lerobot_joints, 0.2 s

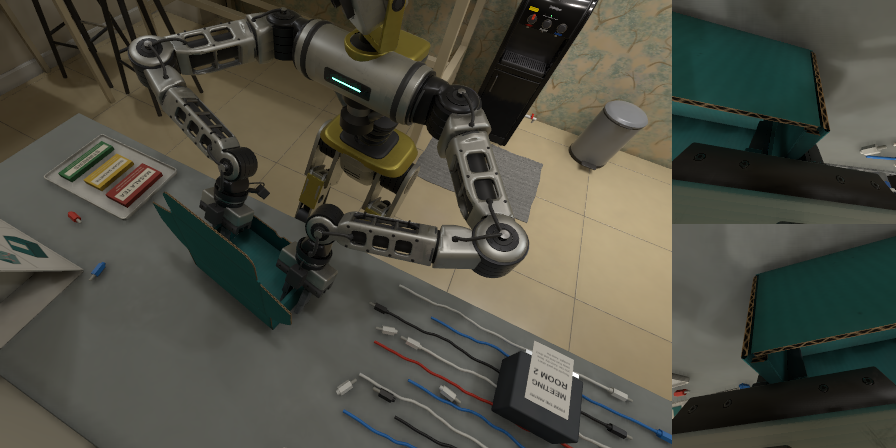R joints 91 29 -106 110 56 -75 92, 477 -80 879, 47 -2 -88, 4 100 0, 10. L joints 83 43 -97 114 53 -73 76, 486 145 879, 47 -2 -88, 3 100 0, 29. Torso joints 387. Base. Camera 684 328 1579, -49 -26 -83, -57 82 8
{"right_j1.pos": 90.7, "right_j2.pos": 28.7, "right_j3.pos": -105.9, "right_j4.pos": 110.5, "right_j5.pos": 55.5, "right_j6.pos": -74.6, "right_j7.pos": 92.4, "right_grip.pos": 9, "left_j1.pos": 82.6, "left_j2.pos": 43.3, "left_j3.pos": -96.6, "left_j4.pos": 113.9, "left_j5.pos": 52.5, "left_j6.pos": -73.0, "left_j7.pos": 76.0, "left_grip.pos": 26, "t1.pos": 386.8, "forward.pos": 0.0, "left.pos": 0.0, "turn_left.pos": 0.0}

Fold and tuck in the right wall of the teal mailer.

{"right_j1.pos": 93.8, "right_j2.pos": 30.1, "right_j3.pos": -103.4, "right_j4.pos": 116.5, "right_j5.pos": 57.5, "right_j6.pos": -79.0, "right_j7.pos": 94.3, "right_grip.pos": 26, "left_j1.pos": 85.4, "left_j2.pos": 45.5, "left_j3.pos": -94.3, "left_j4.pos": 120.3, "left_j5.pos": 54.2, "left_j6.pos": -77.6, "left_j7.pos": 77.7, "left_grip.pos": 26, "t1.pos": 388.2, "forward.pos": -0.1, "left.pos": 0.1, "turn_left.pos": 0.0}
